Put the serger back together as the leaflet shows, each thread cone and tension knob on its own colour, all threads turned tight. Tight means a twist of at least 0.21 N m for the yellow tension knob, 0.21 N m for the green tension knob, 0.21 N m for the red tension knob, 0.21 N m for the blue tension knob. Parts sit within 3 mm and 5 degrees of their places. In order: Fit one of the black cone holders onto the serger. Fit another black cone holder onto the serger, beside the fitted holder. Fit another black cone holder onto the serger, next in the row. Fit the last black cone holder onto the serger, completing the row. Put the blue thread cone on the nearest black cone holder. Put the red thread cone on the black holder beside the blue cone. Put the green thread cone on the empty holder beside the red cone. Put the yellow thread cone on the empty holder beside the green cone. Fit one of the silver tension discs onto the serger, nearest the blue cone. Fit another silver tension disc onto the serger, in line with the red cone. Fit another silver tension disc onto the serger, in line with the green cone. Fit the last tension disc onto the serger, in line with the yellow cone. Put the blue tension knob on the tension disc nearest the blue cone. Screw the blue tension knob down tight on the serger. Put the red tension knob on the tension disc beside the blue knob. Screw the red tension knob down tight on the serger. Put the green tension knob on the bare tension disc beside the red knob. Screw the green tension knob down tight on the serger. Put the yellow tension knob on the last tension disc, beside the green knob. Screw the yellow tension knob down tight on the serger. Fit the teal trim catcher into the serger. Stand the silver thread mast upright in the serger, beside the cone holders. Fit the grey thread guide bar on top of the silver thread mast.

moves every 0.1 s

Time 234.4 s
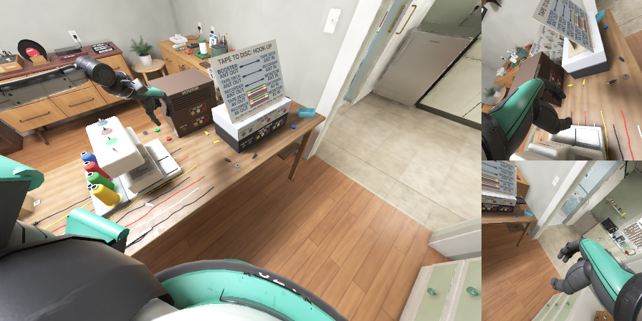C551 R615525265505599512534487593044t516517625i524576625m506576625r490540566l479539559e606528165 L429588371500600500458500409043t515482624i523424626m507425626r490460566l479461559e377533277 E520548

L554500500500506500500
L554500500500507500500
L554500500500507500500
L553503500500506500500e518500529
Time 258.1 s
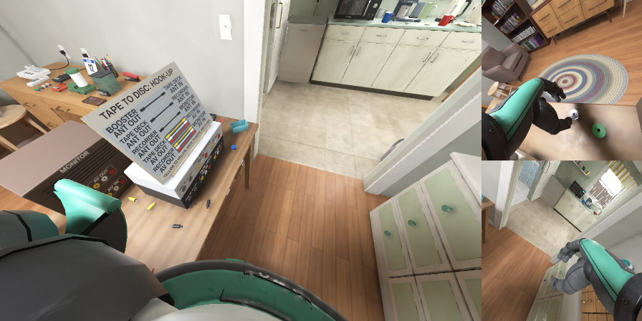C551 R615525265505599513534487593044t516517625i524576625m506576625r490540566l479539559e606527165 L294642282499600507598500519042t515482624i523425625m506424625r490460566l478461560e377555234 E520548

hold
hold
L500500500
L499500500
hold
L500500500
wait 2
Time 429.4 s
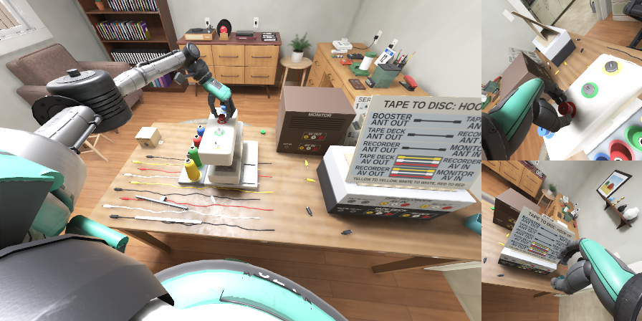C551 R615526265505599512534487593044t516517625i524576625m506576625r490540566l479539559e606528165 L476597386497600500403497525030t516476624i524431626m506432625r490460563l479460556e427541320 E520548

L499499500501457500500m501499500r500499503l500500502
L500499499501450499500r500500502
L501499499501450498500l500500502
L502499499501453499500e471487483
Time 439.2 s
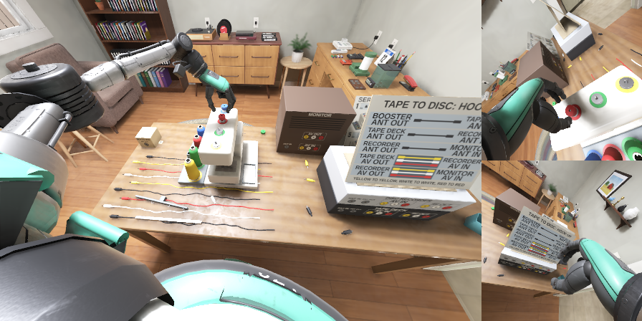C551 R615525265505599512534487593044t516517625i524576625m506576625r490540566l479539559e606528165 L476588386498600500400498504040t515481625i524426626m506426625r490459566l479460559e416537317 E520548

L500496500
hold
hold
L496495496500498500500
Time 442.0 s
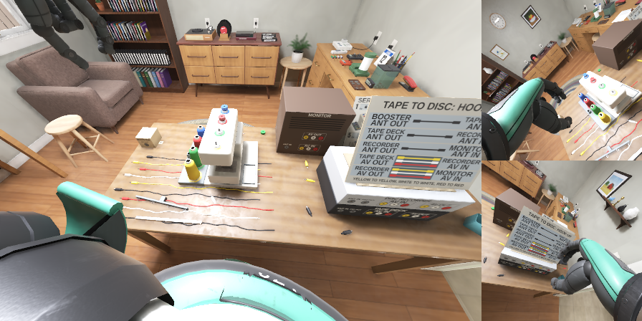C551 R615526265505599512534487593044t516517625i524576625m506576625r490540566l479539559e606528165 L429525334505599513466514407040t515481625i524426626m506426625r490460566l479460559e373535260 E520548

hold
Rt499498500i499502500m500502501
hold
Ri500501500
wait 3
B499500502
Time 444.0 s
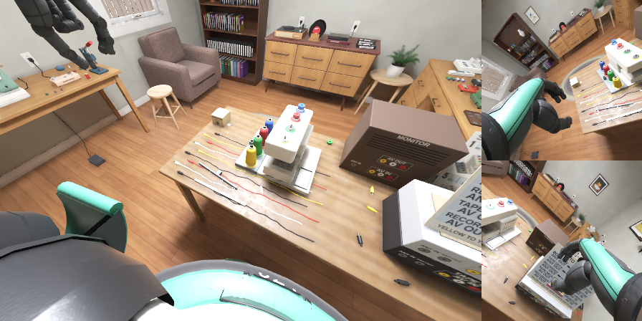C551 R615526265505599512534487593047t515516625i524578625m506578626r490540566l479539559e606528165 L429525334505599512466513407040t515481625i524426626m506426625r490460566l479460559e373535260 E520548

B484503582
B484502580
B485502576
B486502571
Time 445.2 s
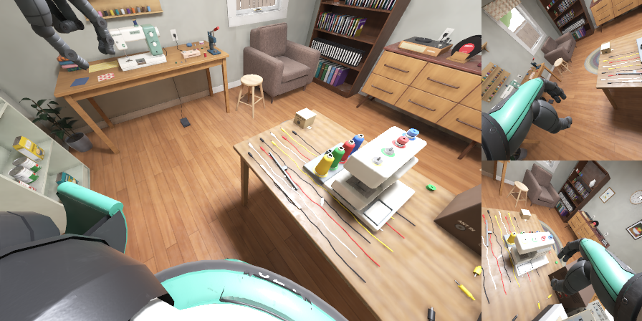C551 R615526265505599512534487593047t515516625i524578625m506578626r490540566l479539559e606528165 L429525334505599513466513407040t515481625i524426626m506426625r490460566l479460559e373535260 E520548

B502497512
B503495522
B504492533
B506490543
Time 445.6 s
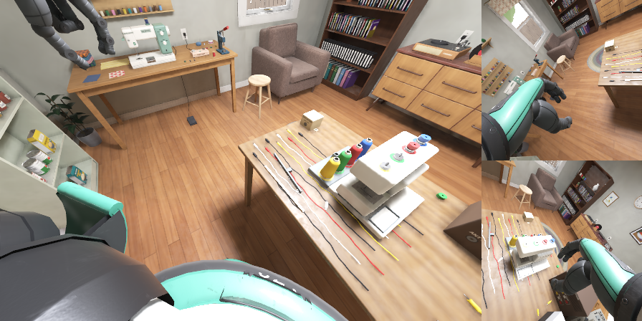C551 R615526265505599512534487593047t515516625i524578625m506578626r490540566l479539559e606528165 L429525334505599512466513407040t515481625i524426626m506426625r490460566l479460559e373535260 E520548

B507488552
B508486559
B509484567
B510483573
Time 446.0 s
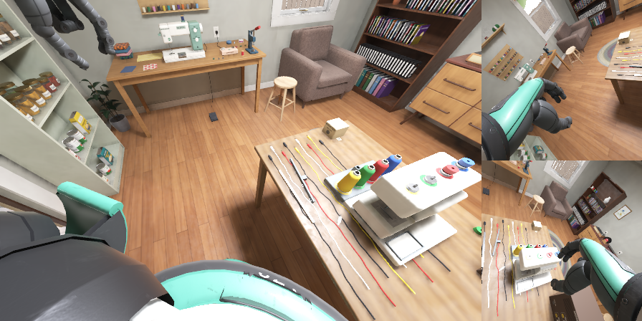C551 R615526265505599513534487593047t515516625i524578625m506578626r490540566l479539559e606528165 L429525334505599512466513407040t515481625i524426626m506426625r490460566l479460559e373535261 E520548

B511483578
B512482581
B512482582
B511481582
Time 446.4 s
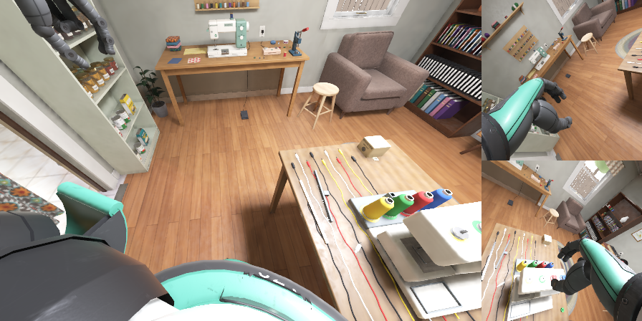C551 R615526265505599512534487593047t515516625i524578625m506578626r490540566l479539559e606528165 L429525334505599512466513407040t515481625i524426626m506426625r490460566l479460559e373535260 E520548

B511482581
B511482579
B510483575
B509484570
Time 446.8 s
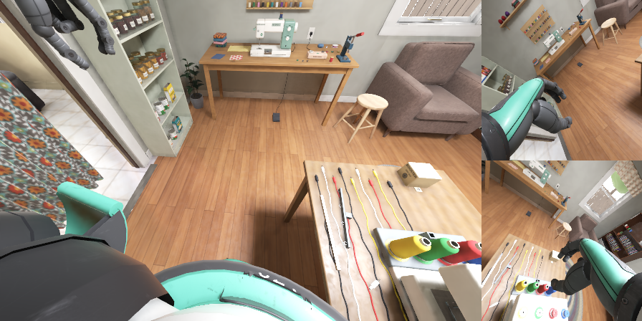C551 R615526265505599512534487593047t515516625i524578625m506578626r490540566l479539559e609528168 L429525334505599513466513407040t515481625i524426626m506426625r490460566l479460559e373535257 E520548

B509486563
B508487555
B506489546
B504492537
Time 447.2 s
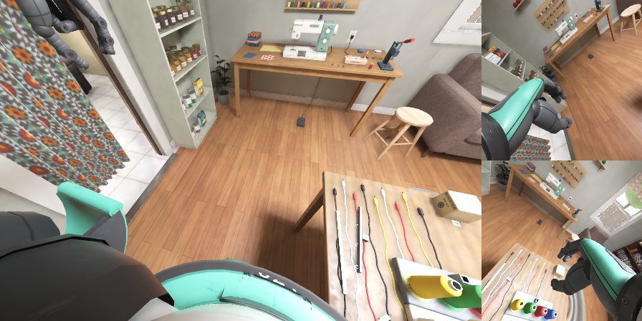C551 R615526265505599512534487593047t515516625i524578625m506578626r490540566l479539559e606528165 L429525334505599512466513407040t515481625i524426626m506426625r490460566l479460559e373535260 E520548

B503494526
B502496516
hold
hold
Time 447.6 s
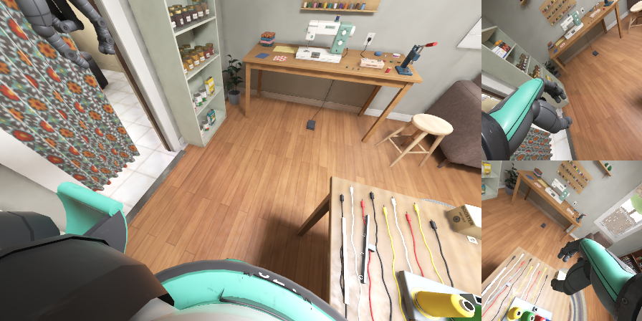C551 R615526265505599512534487593047t515516625i524578625m506578626r490540566l479539559e606528165 L429525334505599512466513407040t515481625i524426626m506426625r490460566l479460559e373535260 E520548

hold
R503497493500503500500
R507494486500507500500
R512490476499512501500
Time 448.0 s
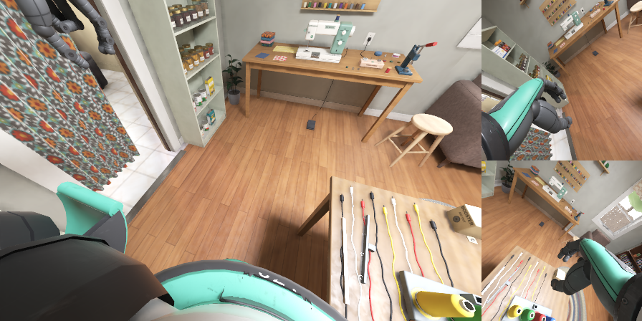C551 R617525262505599512538487592047t515516625i524578625m506578626r490540566l479539559e605528163 L429525334505599512466513407040t515481625i524426626m506426625r490460566l479460559e373535260 E520548

R516487468499515501500
R519485462499518501500
R520484459499519501500
R520487459499520501500
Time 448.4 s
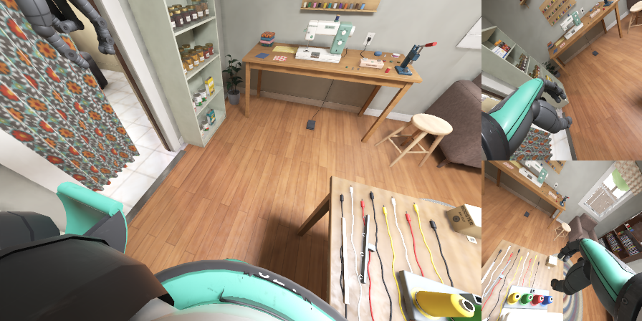C551 R624519247506599510560488579047t515516625i524578625m506578626r490540566l479539559e599527158 L429525334505599512466513407040t515481625i524426626m506426625r490460566l479460559e373535260 E520548

R521490459499520500500
R521494459498520501500
R521497459498519501500e484500488
R521499459499519501500
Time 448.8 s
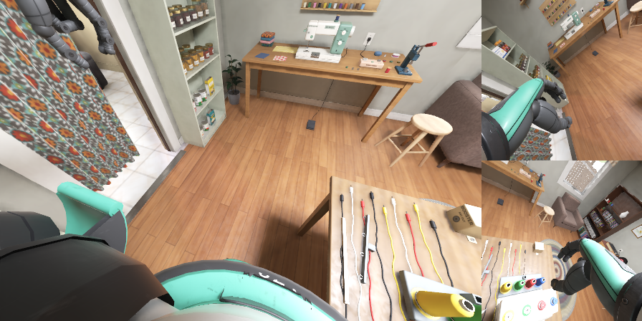C551 R632516232507600507578490562047t515516625i524578625m506578626r490540566l479539559e591527151 L429525334505599512466513407040t515481625i524426626m506426625r490460566l479460559e373535260 E520548

R521500459499520501500
R521500459499520501500
R520500460499520501500
R520500460499520501500
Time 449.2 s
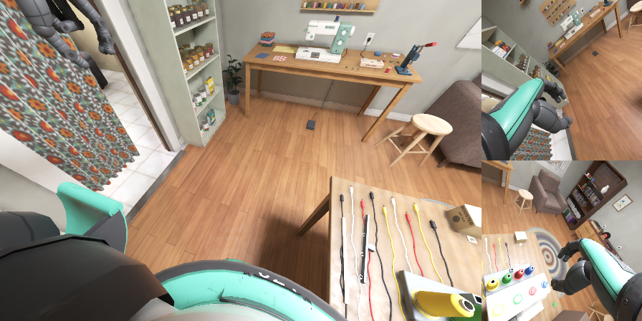C551 R642516212507600504594492534047t515516625i524578625m506578626r490540566l479539559e584526147 L429525334505599512466513407040t515481625i524426626m506426625r490460566l479460559e373535260 E520548

R521500460499520501500
R521500459499520501500
R521500459499520501500
R521500459499519501500
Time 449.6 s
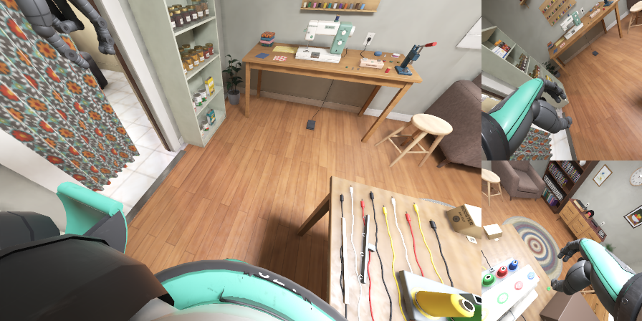C551 R650516197506600501599494509047t515516625i524578625m506578626r490540566l479539559e579524145 L429525334505599512466513407040t515481625i524426626m506426625r490460566l479460559e373535260 E520548

R521500460500519501500
R521500460500520501500
R521501460500520501500
R520503460500519501500
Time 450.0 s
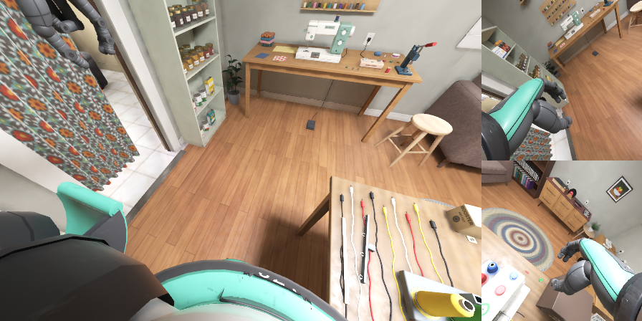C551 R660516177504600500597496476047t515516625i524578625m506578626r490540566l479539559e577520145 L429525334505599512466513407040t515481625i524426626m506426625r490460566l479460559e373535260 E520548

R520507462499518501500
R518517467499516501500e505507501
R515529473500514500500e506519499
R513542479500511500500e499523496
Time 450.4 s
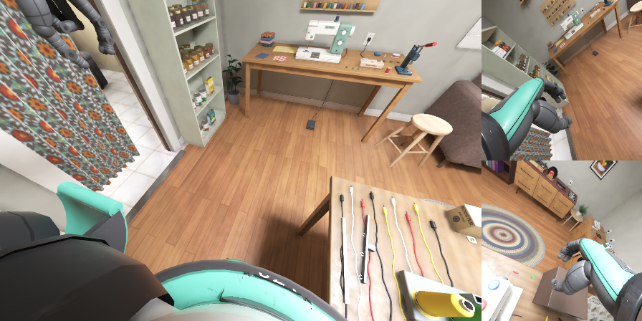C551 R667523162502600499589498454047t515516625i524578625m506578626r490540566l479539559e579522145 L429525334505599512466513407040t515481625i524426626m506426625r490460566l479460559e373535260 E520548

R511550483500509500500e494521495
R509554484500508500500e495527496
R508554484500508500500e497531498
R508554484500508501500e497526499
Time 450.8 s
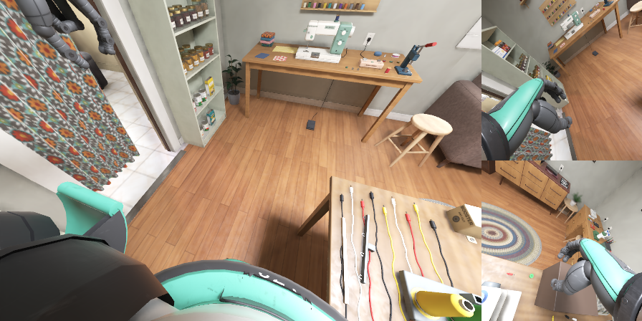C551 R671545155502600500582498443047t515516625i524578625m506578626r490540566l479539559e577533143 L429525334505599512466513407040t515481625i524426626m506426625r490460566l479460559e373535260 E520548

R509554484500508501500e495520499
R509553484500508500500e497517500
R509554484500508500500
R509553483500508500500
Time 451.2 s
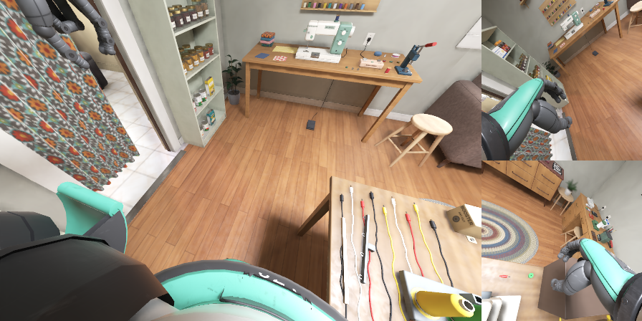C551 R675568148501600500575500434047t515516625i524578625m506578626r490540566l479539559e575541143 L429525334505599512466513407040t515481625i524426626m506426625r490460566l479460559e373535260 E520548

R509553483500508500500
R508551484500508500500e502506502
R507546486500507500500e505506503
R506535489499506500500
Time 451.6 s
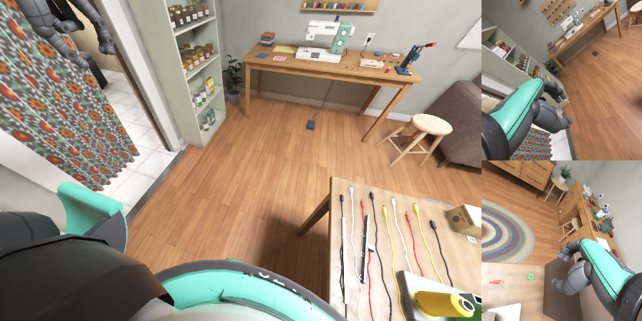C551 R678589141500600500567500426047t515516625i524578625m506578626r490540566l479539559e577545145 L429525334505599512466513407040t515481625i524426626m506426625r490460566l479460559e373535260 E520548

R504524493500504500500
R502511497
hold
hold
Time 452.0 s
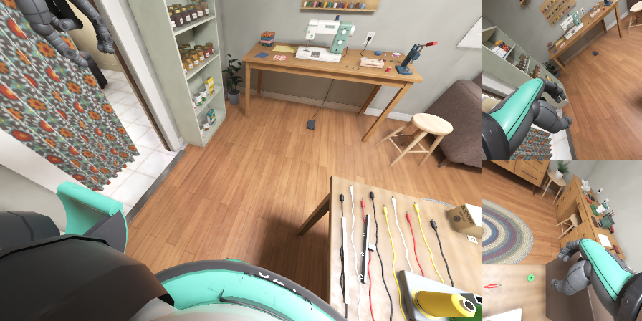C551 R679596139500600500564500424047t515516625i524578625m506578626r490540566l479539559e578547145 L429525334505599512466513407040t515481625i524426626m506426625r490460566l479460559e373535261 E520548

hold
hold
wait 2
R501500500
hold
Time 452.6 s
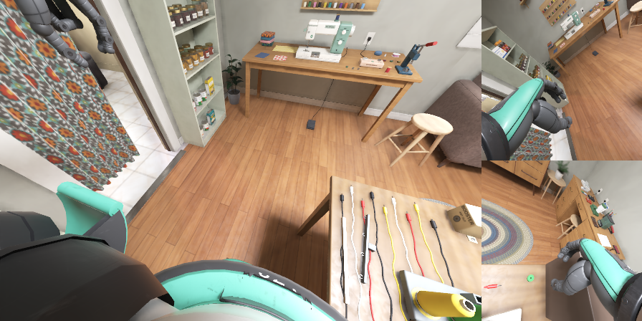C551 R679596139500600500564500424047t515516625i524578625m506578626r490540566l479539559e578547145 L429525334505599512466513407040t515481625i524426626m506426625r490460566l479460559e373535261 E520548

hold
hold
R501505500
R502513499
R502523497
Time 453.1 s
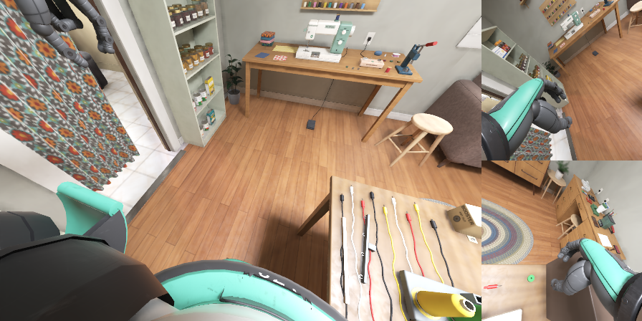C551 R680598139500600500564500424047t515516625i524578625m506578626r490540566l479539559e579547146 L429525334505599512466513407040t515481625i524426626m506426625r490460566l479460559e373535261 E520548

R502531497
R502537498
R501539499
R500538500
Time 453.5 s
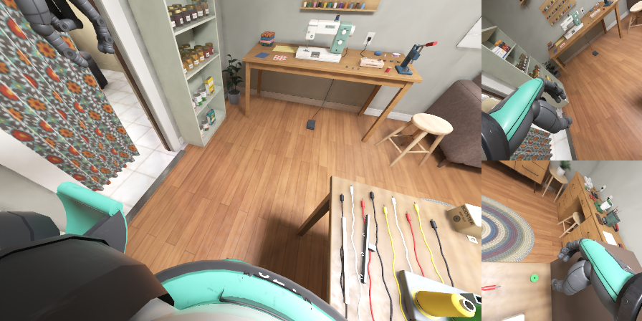C551 R680613138500600500564501424047t515516625i524578625m506578626r490540566l479539559e580552148 L429525334505599512466513407040t515481625i524426626m506426625r490460566l479460559e373535261 E520548

R500535501
R500527501e505500503
R500518500
R500508499
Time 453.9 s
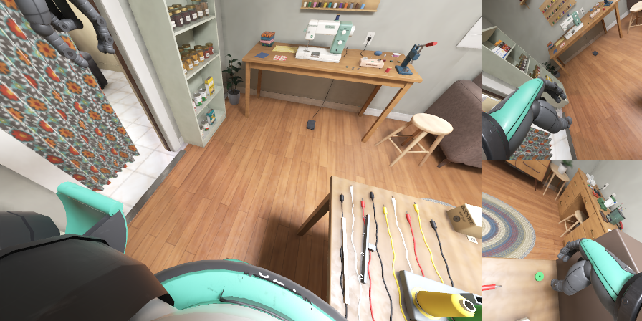C551 R680625138500600500564500424047t515516625i524578625m506578626r490540566l479539559e582554149 L429525334505599512466513407040t515481625i524426626m506426625r490460566l479460559e373535261 E520548

hold
hold
hold
R500507500
R500516501
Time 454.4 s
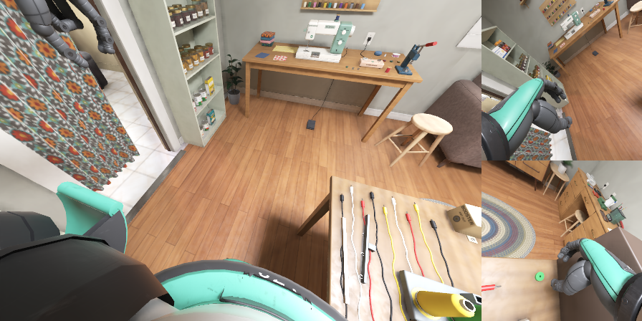C551 R681627138500600500564500424047t515516625i524578625m506578626r490540566l479539559e582554150 L429525334505599512466513407040t515481625i524426626m506426625r490460566l479460559e373535260 E520548

R500525501
R499531500
R499528500
R500520501
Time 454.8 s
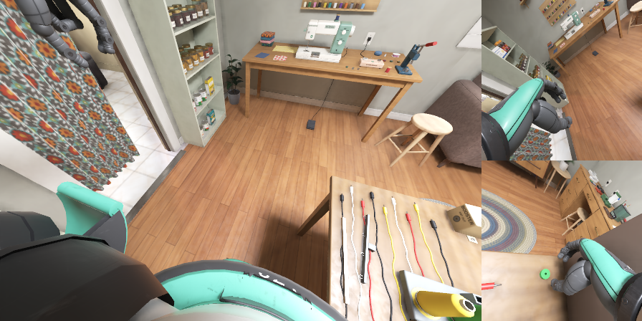C551 R680638138500600501564501423047t515516625i524578625m506578626r490540566l479539559e584559153 L429525334505599512466513407040t515481625i524426626m506426625r490460566l479460559e373535261 E520548

R500510500
hold
R500500500
hold
R500501500
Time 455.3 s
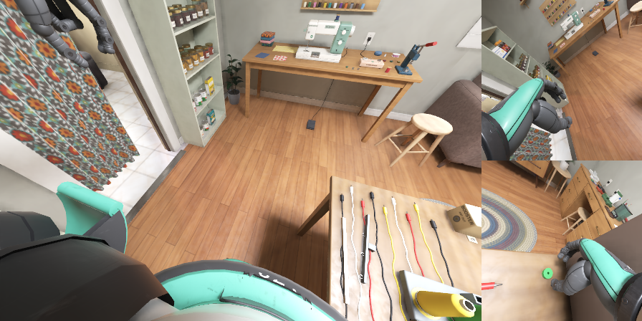C551 R680641138500600500564500423047t515516625i524578625m506578626r490540566l479539559e585560154 L429525334505599512466513407040t515481625i524426626m506426625r490460566l479460559e373535261 E520548

R500506500
R500513500
R500522500
R500527500t500503500i500497500m500497500
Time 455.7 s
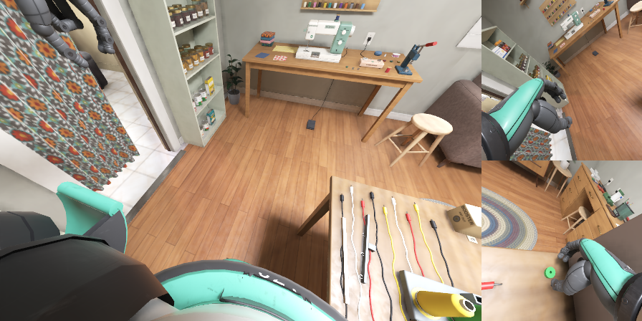C551 R680645138500600501564500423047t515516625i524578625m506578626r490540566l479539559e586563156 L429525334505599512466513407040t515481625i524426626m506426625r490460566l479460559e373535261 E520548

R501526501t500504499i500499500m500498499
R501520501t501510499i499496500m500495499r500500498l500500499
R500513500t500502500i500499500m500498500r501500500l500500501
R499507500t500506500i500496500m500496500r500500499l500500499
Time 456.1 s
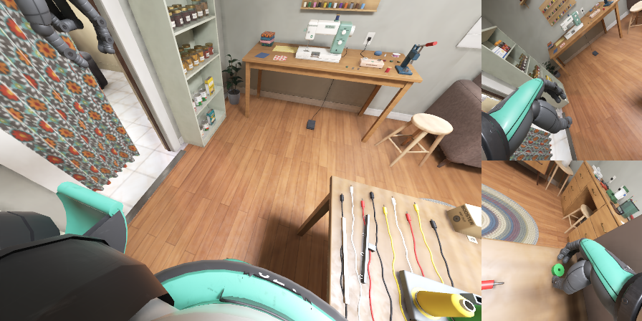C551 R680655138500600501564501423037t515522624i524575625m506574625r490540565l479539559e589567160 L429525334505599512466513407040t515481625i524426626m506426625r490460566l479460559e373535261 E520548

R499503499t500496500i500501500m500501500r500500501l500500501
Ri500501500m500502500
R500500500
hold
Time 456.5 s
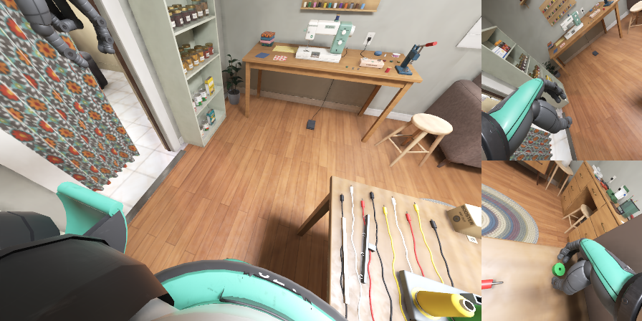C551 R680656138500600500564500423040t515520624i524575625m506574625r490540566l478539560e589568161 L429525334505599512466513407040t515481625i524426626m506426625r490460566l479460559e373535261 E520548

Rt500502500i500497500m500497500
Rt500504500i500495500m500495500
hold
Rt500504500i500495500m500495500
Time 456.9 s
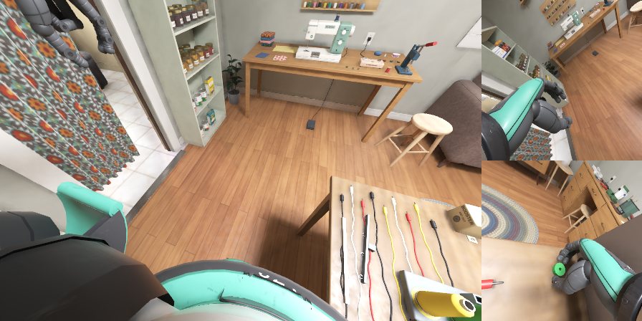C551 R680656138500600500564500423033t515522624i524570625m506570625r490540566l478539560e589568161 L429525334505599512466513407040t515481625i524426626m506426625r490460566l479460559e373535261 E520548

Ri500495500m500495500
Rt500503500i500495500m500495500
Rt500503500i500495500m500495500
Rt500503500i500495500m500495500
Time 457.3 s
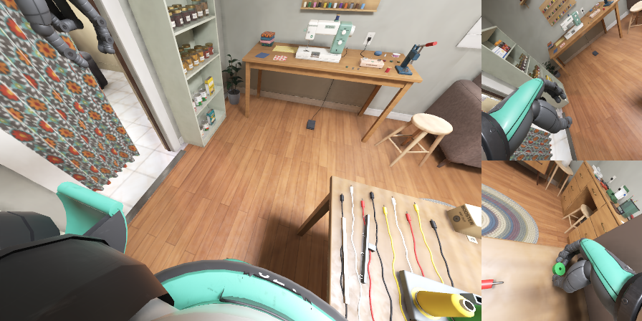C551 R680656138500600500564500423025t515525624i524565625m506565625r490540566l478539560e589568161 L429525334505599512466513407040t515481625i524426626m506426625r490460566l479460559e373535261 E520548

Rt500498500i500495500m499500500
Rt500505499i499498499m500498499r500500499l500500499
Rt501513497i499497498m500496498r500500497l501500497
Rt501514497m500495498
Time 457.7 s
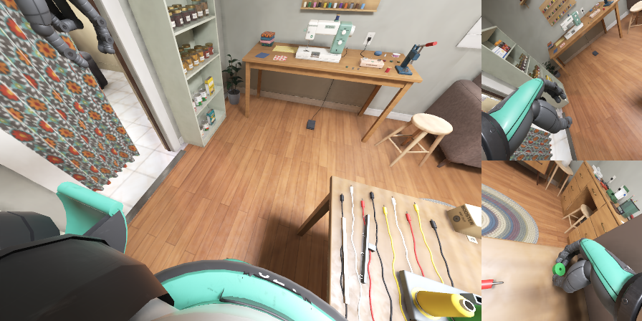C551 R680656138500600500564500423023t515526624i523564625m506564625r490540564l479539558e589568161 L429525334505599512466513407040t515481625i524426626m506426625r490460566l479460559e373535261 E520548

Rt501511498i499496499r500500497l501501497
Ri499494499m500494498r500500497l501500497
Rl501500498
Rr500500497l500500498
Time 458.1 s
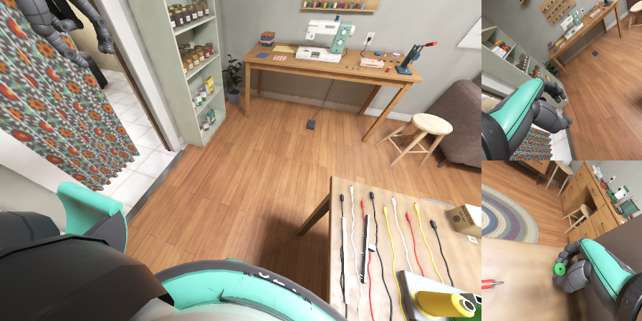C551 R680656138500600500564500423022t516526624i523563625m506564625r490540561l479539555e589568161 L429525334505599512466513407040t515481625i524426626m506426625r490460566l479460559e373535261 E520548

hold
Rt501511498r500501497l500500498
R502496501
R504490503r500501498l500501498
R508480507499499500500
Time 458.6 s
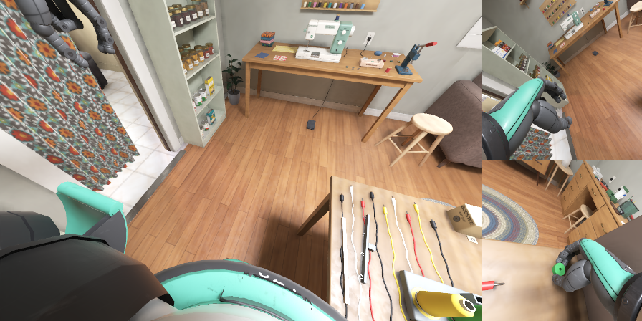C551 R681655138500600501564500423022t516526624i523563625m507564625r490541558l479540552e589567160 L429525334505599512466513407040t515481625i524426626m506426625r490460566l479460559e373535261 E520548

R510471511499497500500r499501498
R508461516500494500500
R503454520500491500500t501512497m499494498r500501499l500501499
R497450522500489500500t501514496m499493497r500502499
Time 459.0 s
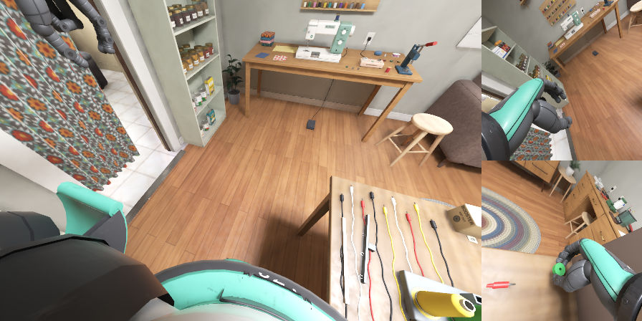C551 R684639145500600499570499429022t516526624i523563625m506564625r490542556l478541551e587560155 L429525334504599512466513407040t515481625i524426626m506426625r490460566l479460559e373535261 E520548

R493448522501487500500t501516496i499493498m499492497e484469478
R491447522501487500500e489457480
R491447523500487501500t501516496e489454483
R491448524500487501500e488464488 Le500500500
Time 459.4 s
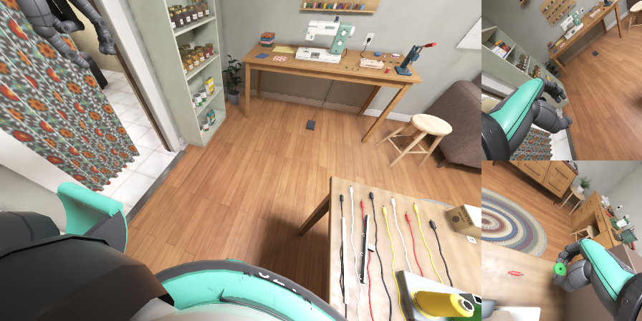C551 R681618154501600499582499443021t516527624i523563625m505564625r490543556l478542551e582544147 L429525334504599513466513407040t515481625i524426626m506426625r490460566l479460559e373535260 E520548

R491449524501487501500e485475490
R492447523501487500500e486479492
R492447522501487501500e488482494
R491447523500486501500e488484495
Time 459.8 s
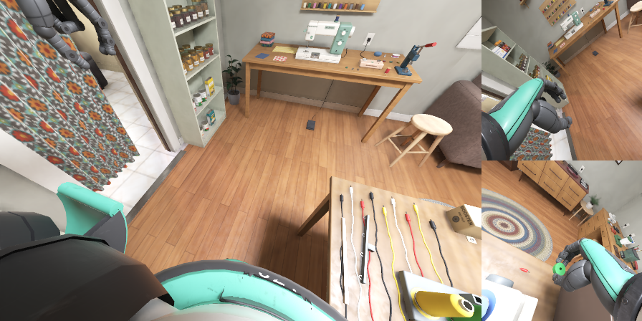C551 R678599163501600500590499457021t516527624i523563625m505564625r490543556l478542551e576535143 L429526334504599512466513407040t515481625i524426626m506426625r490460566l479460559e373535260 E520548

R491448523500486500500e491487497
R492450523501487500500e494506498
R492453522501488501500e500513500
R491459523501487501500e500507500
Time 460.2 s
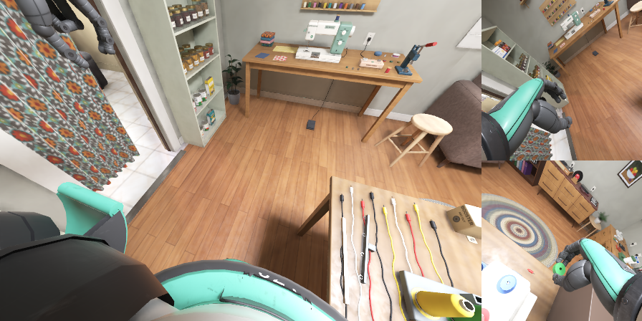C551 R674575174501600499597499477021t516527624i523563625m505564625r490543556l478542551e573534142 L429525334505599512466513407040t515481625i524426626m506426625r490460566l479460559e373535260 E520548

R490468526500485501500t500515496
R489480530500483500500
R488489534500481500500
R488496536501480500500t500513496
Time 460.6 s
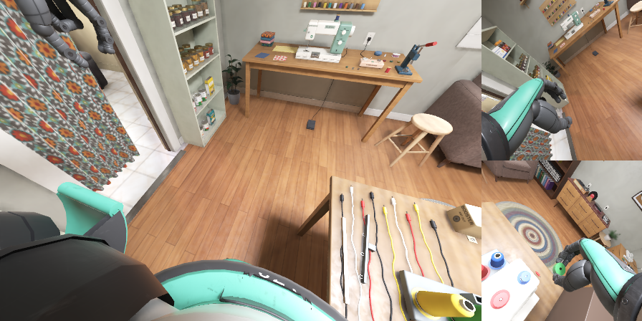C551 R669565187500600499600500501021t515527624i523563625m505564625r490543556l478542551e573534142 L429525334505599512466513407040t515481625i524426626m506426625r490460566l479460559e373535260 E520548

R488499536501480500500t500512496i500494498m501493497
R488500536500480500500
R487500536500480501500t500510498i499496499m500494498e508506503
R487500536500480501500t500511498e510507504
